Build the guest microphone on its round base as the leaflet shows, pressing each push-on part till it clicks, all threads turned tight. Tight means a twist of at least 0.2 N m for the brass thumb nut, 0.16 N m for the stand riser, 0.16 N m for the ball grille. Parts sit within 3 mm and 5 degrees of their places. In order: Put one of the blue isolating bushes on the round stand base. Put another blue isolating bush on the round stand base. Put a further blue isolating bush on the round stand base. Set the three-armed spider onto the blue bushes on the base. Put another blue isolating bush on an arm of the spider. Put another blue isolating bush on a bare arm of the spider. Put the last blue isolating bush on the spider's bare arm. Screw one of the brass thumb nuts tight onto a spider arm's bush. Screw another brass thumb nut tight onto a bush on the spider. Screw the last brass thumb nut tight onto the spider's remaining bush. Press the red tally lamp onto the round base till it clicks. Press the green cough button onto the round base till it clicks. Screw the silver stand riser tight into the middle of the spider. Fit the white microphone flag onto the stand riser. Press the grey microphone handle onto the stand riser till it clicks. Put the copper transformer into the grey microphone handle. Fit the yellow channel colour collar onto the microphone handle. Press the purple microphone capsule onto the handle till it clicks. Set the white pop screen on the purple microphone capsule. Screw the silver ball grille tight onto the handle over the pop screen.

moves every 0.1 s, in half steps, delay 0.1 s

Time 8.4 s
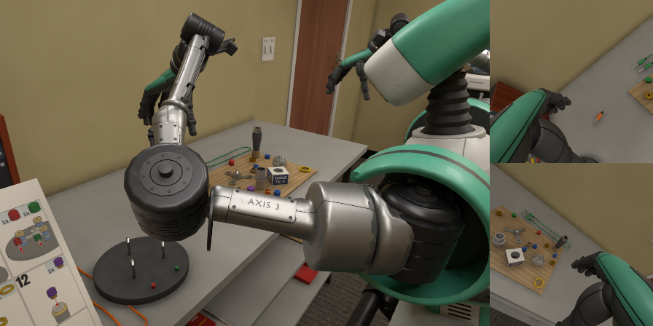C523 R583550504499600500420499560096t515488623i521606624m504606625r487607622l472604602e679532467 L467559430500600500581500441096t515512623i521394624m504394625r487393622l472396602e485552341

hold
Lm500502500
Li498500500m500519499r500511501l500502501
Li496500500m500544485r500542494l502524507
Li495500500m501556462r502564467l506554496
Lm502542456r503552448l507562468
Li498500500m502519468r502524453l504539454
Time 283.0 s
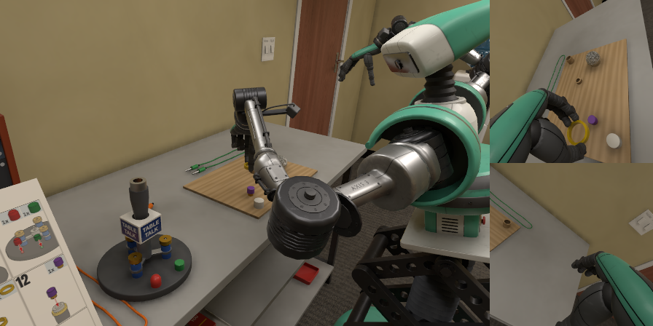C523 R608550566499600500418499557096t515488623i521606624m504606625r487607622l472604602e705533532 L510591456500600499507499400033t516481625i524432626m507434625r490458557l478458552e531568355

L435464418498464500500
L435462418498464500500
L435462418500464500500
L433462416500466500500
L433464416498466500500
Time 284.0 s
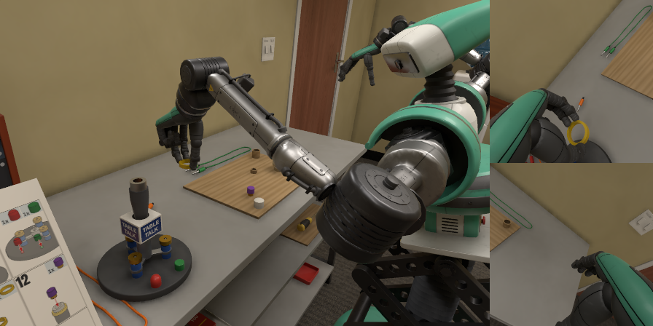C523 R608550566499600500418499557096t515488623i521606624m504606625r487607622l472604602e705533532 L475571413500600499563499422033t515481625i524432626m506433625r490458558l479459553e545555341

L435464418498478500500t501491499m500505499r500500499l500499499
L439472424498486500500i499505499r500499498
L448484435498492502500
L470506462t500490498m500505498l500500499
L489522487
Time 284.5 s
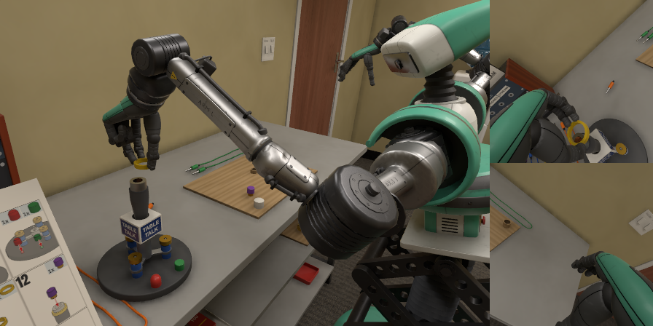C523 R608550566499600500418499557096t515488623i521606624m504606625r487607622l472604602e705533532 L459564392501600500575499434032t515481625i524433625m506434626r490457557l478458552e540558344

L500518498t500491499i500503499m500504499
Lt500493499m500503499l501500501
L500500500r500500501
Lr500501501
Lr500501501
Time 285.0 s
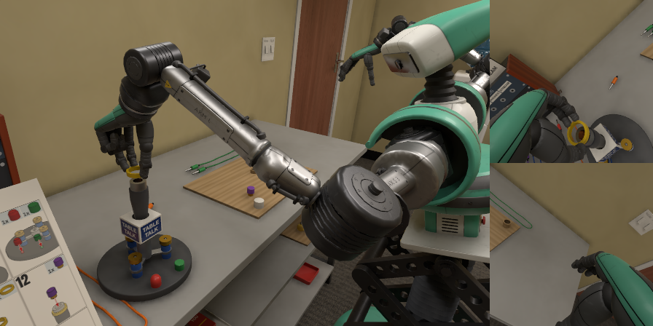C523 R608550566499600500418499557096t515488623i521606624m504606625r487607622l472604602e705533532 L458567391500600499575499434033t515481625i524433625m506434626r490457557l478459552e541557343

L500504500
L500508500
L500512500
L500512500
L500510500
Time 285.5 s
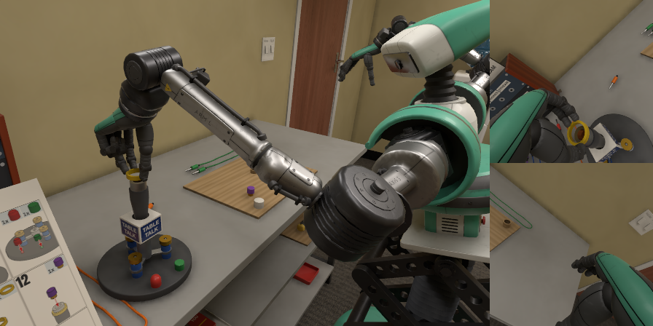C523 R608550566499600500418500557096t515488623i521606624m504606625r487607622l472604602e705533532 L457568391500600499575499434033t515481625i524433625m506434626r490458558l479459552e542557343

L500506500
L500504500
L500502500
L500502498
L502502498
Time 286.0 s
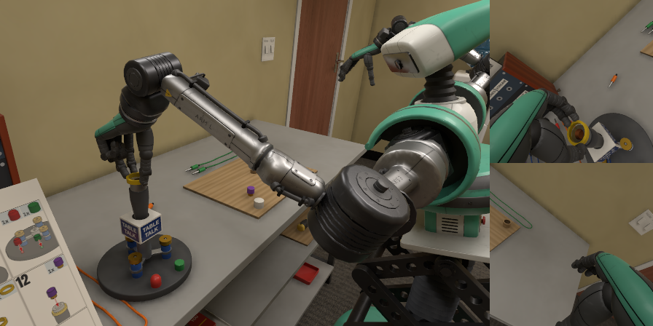C523 R608550566499600500418500557096t515488623i521606624m504606625r487607622l472604602e705533532 L457570391500600499575499434033t515481625i524433625m506434626r490458558l479459552e543557342

L502502500
L502502502
L500502502
hold
L498502500
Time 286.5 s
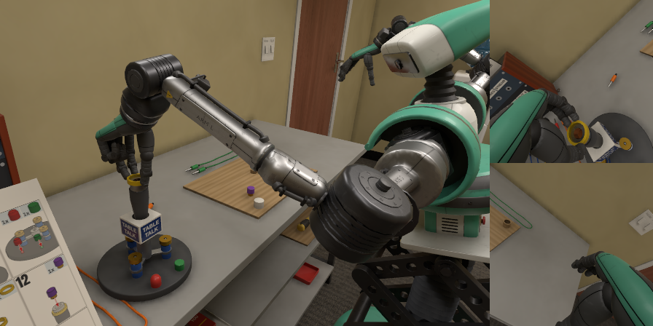C523 R608550566499600500418500557096t515488623i521606624m504606625r487607622l472604602e705533532 L458571391500600499575499434033t515481625i524433625m506434626r490458558l479459552e543556342

L498502500
L500504500
L502508500
L500512500
L500512500
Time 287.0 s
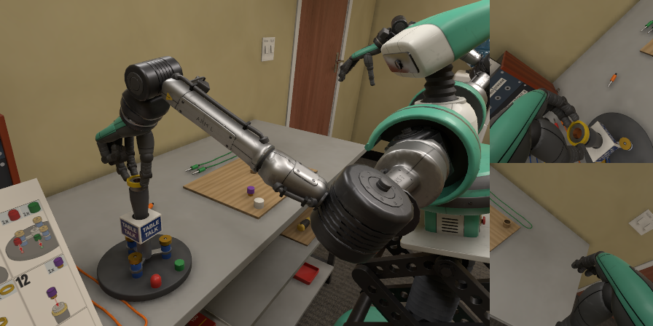C523 R608550566499600500418499557096t515488623i521606624m504606625r487607622l472604602e705533532 L457572391500600499575499434033t515481625i524433625m506434626r490458558l479459552e544556341

L500510500
L500510500
hold
hold
L500504500t501494499m500503499
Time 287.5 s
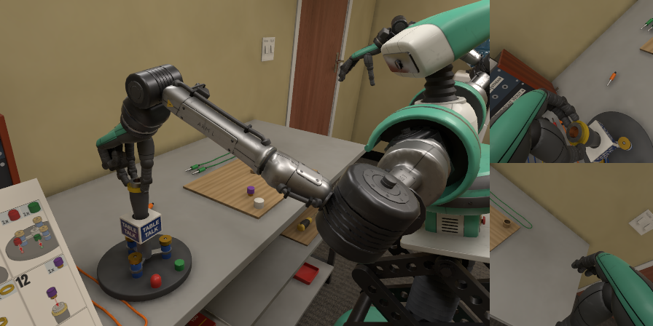C523 R609550566499600500418499557096t515488623i521606624m504606625r487607622l472604602e705533532 L457574391500600499575500434033t515481625i524433625m506434625r490458558l479459552e545555341

Lt500498500i500501500m500501500
Lt500501500i500499500m500499500
L500500500t500501500i500498500m500498500
L500486500t500502500i500498500m500498500
L504472504t500502500i500497500m500497500
L520480529502502500500t500504500i500493500m500493500r500500501l500501501
L537502556500504500500t500502500m500492500r500501504l500500503
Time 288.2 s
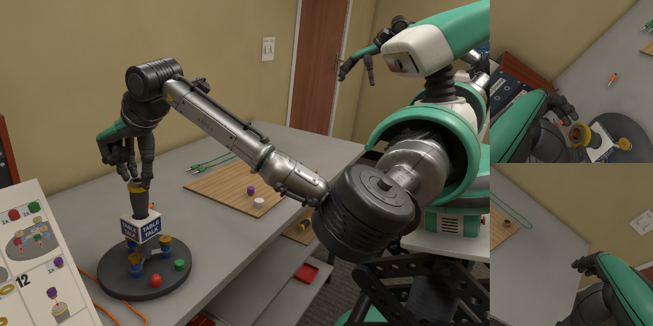C523 R608550566499600500418500557096t515488623i521606624m504606625r487607622l472604602e705533532 L458571391500600499575499434039t515484625i524430625m506431625r490458558l479459552e544556341

L550524571500508500500t500499500r500501504l500500503
L555536577500514500500r500500504l500501503
L555540577502520498500r500499503l500501502e506502494
L555540577502522498500t500499500r500500502
L553538579500522500500r500500502l500500502
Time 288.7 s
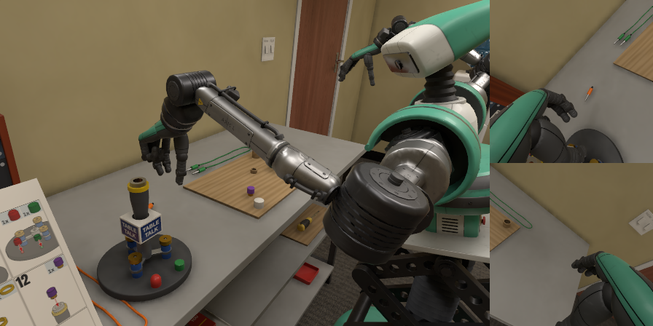C523 R608550566499600500418500557096t515488623i521606624m504606625r487607622l472604602e705533532 L471579410500600499567499426045t515484625i524424625m506424625r490458563l478460556e547554339

L555538579500524500500t500499500
L555538581502526500500
L555538581502526500500r500501501l501500501
L555536579500526500500
L555534579500526498500r500501501
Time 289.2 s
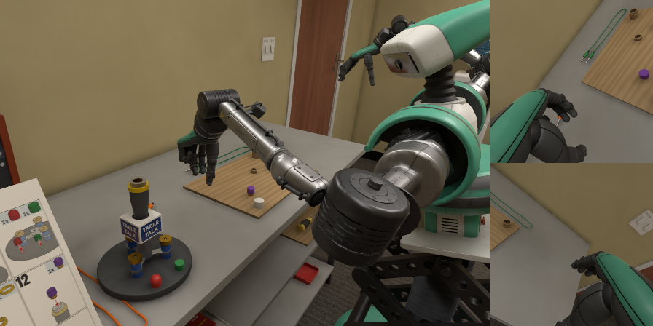C523 R608550566499600500418499557096t515488623i521606624m504606625r487607622l472604602e705533532 L486589431499600499549499413044t515483625i524424625m506424625r490459565l478460558e543557342

L555534581502524498500l500501501
L555532581502524500500
L557532581500522500500e464532540
L557532581500520500500
L557530581500518500500
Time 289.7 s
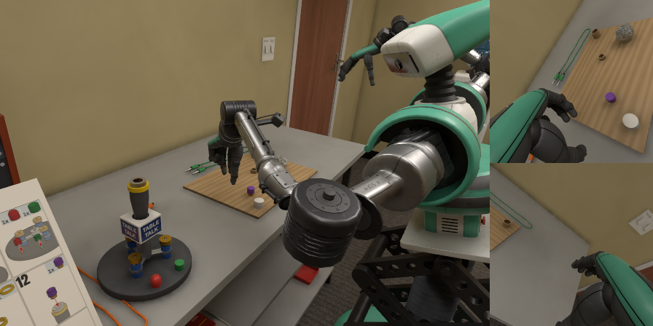C523 R608550566499600500418499557096t515488623i521606624m504606625r487607622l472604602e705533532 L500598452500600499529499404044t515483625i524424625m506424625r490460566l478461559e534566350

L555532579502514500500
L549534573502508500500
L542536560
L524534535
L509530511
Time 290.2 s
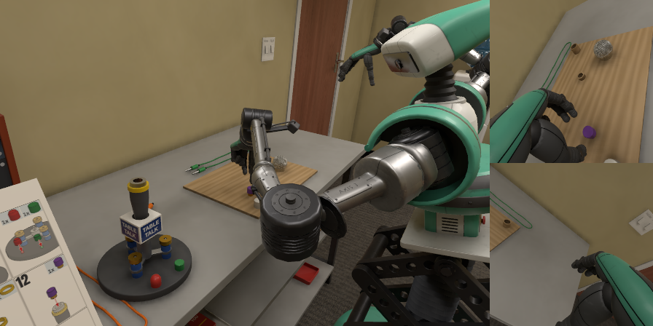C523 R608550566499600500418500557096t515488623i521606624m504606625r487607622l472604602e705532532 L513607470500600499521499402044t515483625i524424625m506424625r490460566l478461559e527575364

L500518500
hold
L500500500
hold
hold
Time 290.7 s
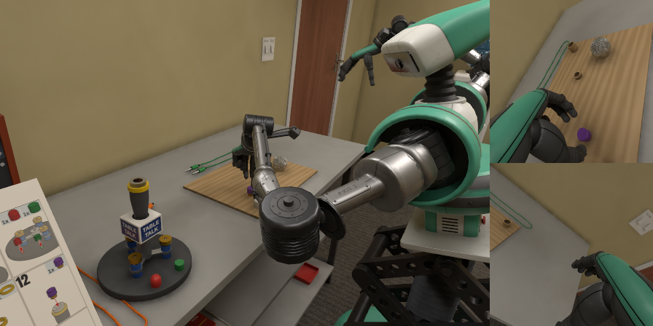C523 R608550566499600500418499557096t515488623i521606624m504606625r487607622l472604602e705532532 L513610471500600500521500402044t515483625i524424625m506424625r490460566l478461559e527577365

hold
L502514498t500494500i500505500m500505500
L502528496
L502534496m500505500
L500530498t500495500i500505500m500505500
L500518500t500495500m500505500
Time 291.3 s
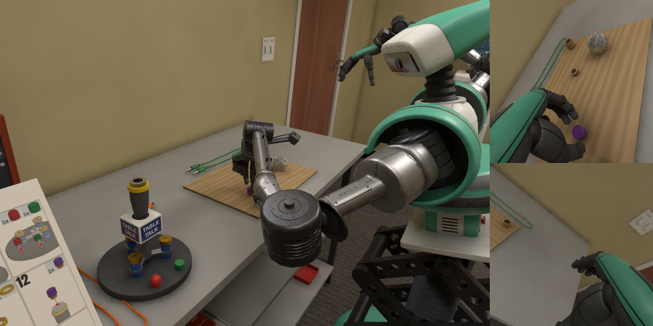C523 R608550566499600500418500557096t515488623i521606624m504606625r487607622l472604602e705532532 L513615470500600499521499402034t515478625i524429625m506428625r490460566l478461559e528578364

Lt500495500i500505500m500505500
Lt500495500i500505500m500505500
Lt500495500i500505500m500505500
Lt500495500i500505500m500505500
Lt500495500i500505500m500505500
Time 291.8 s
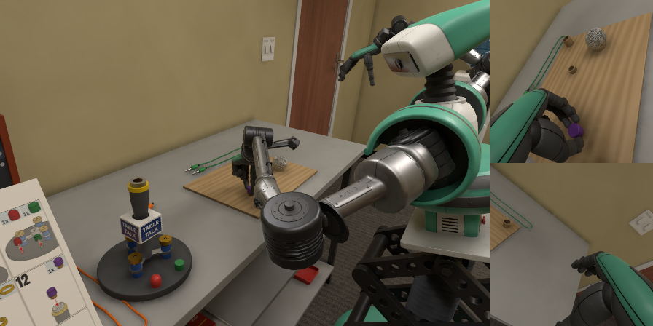C523 R608550566499600500418499557096t515488623i521606624m504606625r487607622l472604602e705532532 L513617470500600500521500402020t515471625i524436625m506436626r490460566l478461559e528579364

Lt500499499i500503500m500501499
Lt500493498i499502499m500503498
Lt501487496i499504498m500505497r500500497l501499498
Lt502483495i498506498m500507497
L500496500t502485495r500500497l501500497
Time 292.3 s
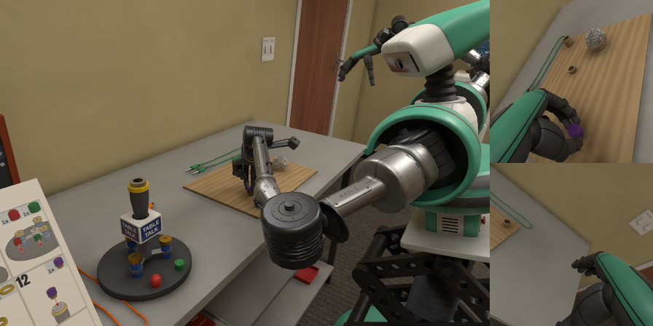C523 R608550566499600500418500557096t515488623i521606624m504606625r487607622l472604602e705532532 L513617470500600499521499402016t515469625i524438625m506438625r490460565l479461559e528579364

L500484500r500500497l500500498
L496466494t501486496i499507498r500500497l500500498e496482498
L480452471500494500500r500500497l500500498
L463446444500488500500
L453448427500482500500r500499497l500499498
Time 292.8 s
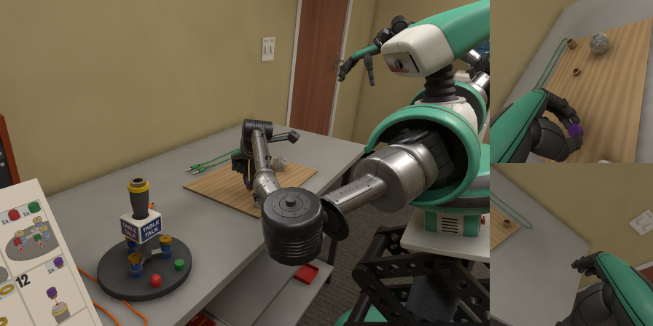C523 R608550566499600500418500557096t515488623i521606624m504606625r487607622l472604602e705533532 L512611468500600499522499403015t515468624i524438625m506438625r490460561l479460555e528575362

L449450419500478500500
L445450419500476500500r500499498l500499498
L445450419500474500500
L445450419498474500500r499499498l500499498
L445450419498472500500
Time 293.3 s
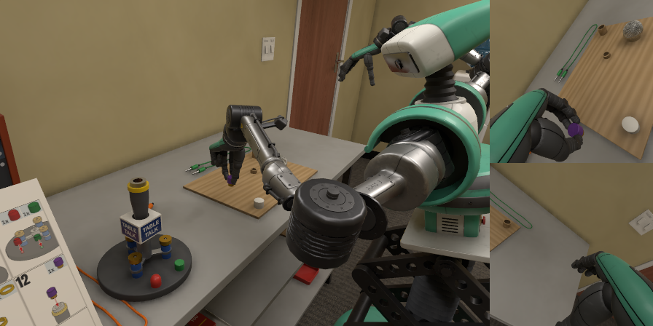C523 R608550566499600500418500557096t515488623i521606624m504606625r487607622l472604602e705532532 L498598448500600500541500409015t515468624i524438625m506438625r490459558l478459553e537564348

L445448419500472500500
L447446421500470500500r500498499
L447446421498470500500
L447446421498470500500
L447446421500472500500
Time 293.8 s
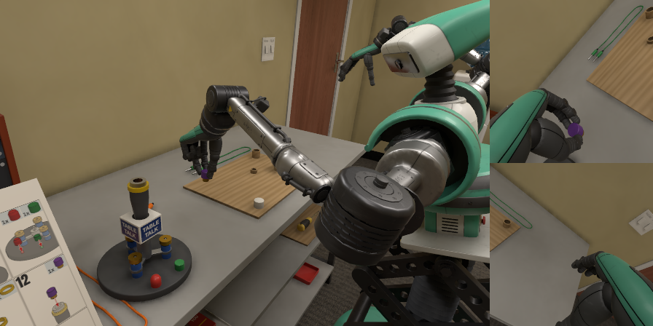C523 R608550566499600500418499557096t515488623i521606624m504606625r487607622l472604602e705532532 L484584427500600500563500422015t515468624i524438625m506438625r490457556l478458551e545556341

L447446421500474500500
L447446421500474500500
L447444423498476500500
L447444423498478500500
L447446425498480500500
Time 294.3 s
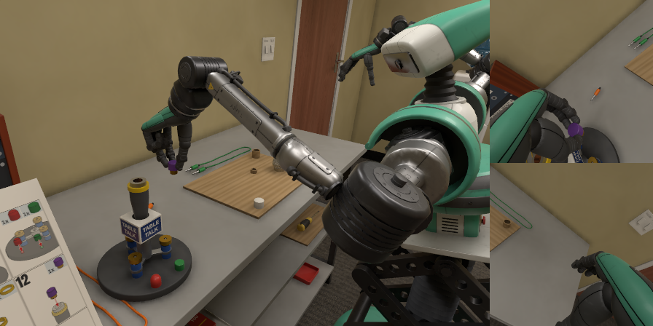C523 R608550566499600500418499557096t515488623i521606624m504606625r487607622l472604602e705533532 L470570407500600500580500440015t515468624i524438625m506438625r490457556l478458551e546554340

L452456429
L458472438500494500500
L474498464
L491518487
L500518498
